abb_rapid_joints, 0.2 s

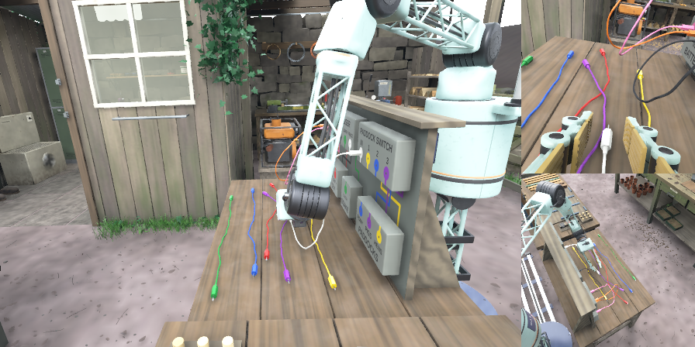R joints -39 77 87 -49 71 -14, 683 216 53, 5 -87 -49, -100 -5 0, 44. Torso joints 331. Camera 757 1141 494, 2 -95 -32, -100 -1 -4
MoveAbsJ [-38.7,77.3,86.7,-48.6,70.7,-13.6], vmax, fine, tool0;
g_MoveTo 43.6;
Set_torso [330.6];

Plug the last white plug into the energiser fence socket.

MoveAbsJ [-38.5,77.1,87.1,-48.5,69.7,-13.5], vmax, fine, tool0;
